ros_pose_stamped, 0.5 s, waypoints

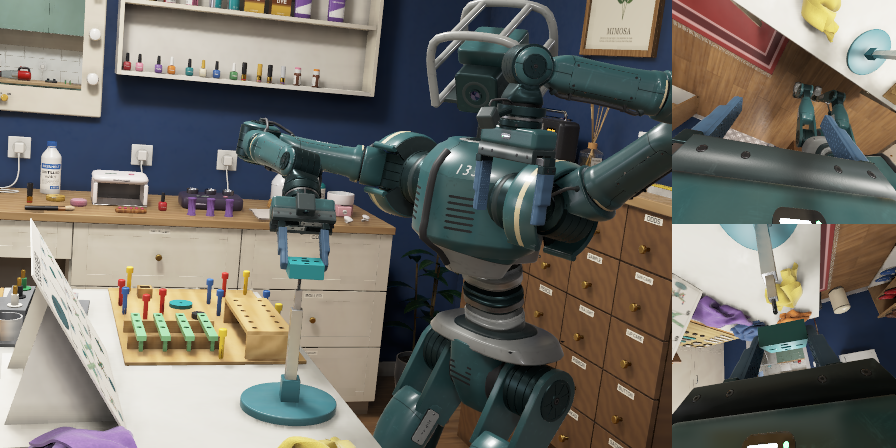R 440 32 268, 29 66 -70, -92 40 0, 58. L 297 349 418, 0 0 -100, 0 -100 0, 110. Base. Camera 1246 1290 603, -56 -81 -17, -83 55 10
right_pose: {position: {x: 0.4405, y: 0.0325, z: 0.2676}, orientation: {x: -0.504, y: 0.771, z: 0.213, w: 0.327}}
right_gripper: {position: 0.0578}
left_pose: {position: {x: 0.2973, y: 0.3490, z: 0.4177}, orientation: {x: 1.000, y: 0.000, z: 0.000, w: 0.000}}
left_gripper: {position: 0.1100}
base: {forward: 0.0000, left: 0.0000, turn_left: 0.000}

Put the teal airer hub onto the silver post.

right_pose: {position: {x: 0.4322, y: 0.0059, z: 0.2593}, orientation: {x: -0.501, y: 0.771, z: 0.211, w: 0.332}}
right_gripper: {position: 0.0482}
